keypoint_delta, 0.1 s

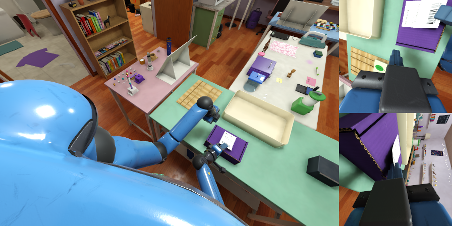R 328 736 256, 80 35 49, 22 -93 30, 0. L 276 669 398, 49 87 12, -54 41 -73, 0. Base. Head 28 56. Camera 838, 0 83 56, 100 0 0

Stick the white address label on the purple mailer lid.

R499502499497512497503489504 L500500500 B500500500 E499500
